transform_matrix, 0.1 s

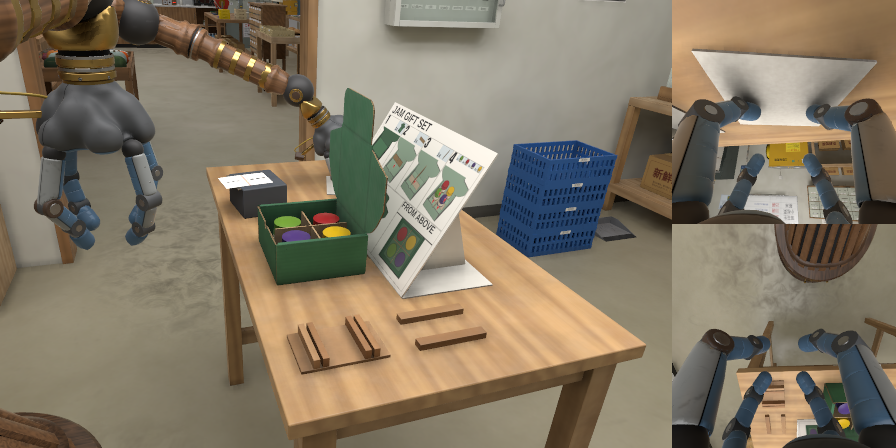R 424 -244 219, 0 0 -100, 72 70 0, 58, tips 0 -39 179, 40 0 179, 0 39 179, -39 0 179. L 1002 372 44, 63 -13 -77, -39 80 -45, 88, tips 0 53 179, 55 0 178, 0 -55 179, -54 0 178. Base. Camera 512 -891 505, 29 86 -42, 95 -30 4
right matrix: -0.697 0.717 0.000 0.424 0.717 0.697 -0.004 -0.244 -0.003 -0.003 -1.000 0.219; gripper: 0.058; thumb: 0.000 -0.039 0.179; index: 0.040 0.000 0.179; middle: 0.000 0.039 0.179; ring: -0.039 0.000 0.179
left matrix: -0.677 -0.389 0.625 1.002 -0.582 0.803 -0.130 0.372 -0.451 -0.452 -0.769 0.044; gripper: 0.088; thumb: 0.000 0.053 0.179; index: 0.055 0.000 0.178; middle: 0.000 -0.055 0.179; ring: -0.054 0.000 0.178
base: 0.000 0.000 0.000

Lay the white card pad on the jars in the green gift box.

right matrix: -0.697 0.717 0.000 0.424 0.717 0.697 -0.005 -0.244 -0.003 -0.004 -1.000 0.219; thumb: 0.000 -0.039 0.178; middle: 0.000 0.039 0.178
left matrix: -0.677 -0.387 0.626 1.000 -0.583 0.801 -0.135 0.373 -0.449 -0.456 -0.768 0.042; gripper: 0.092; thumb: 0.000 0.056 0.180; ring: -0.055 0.000 0.178
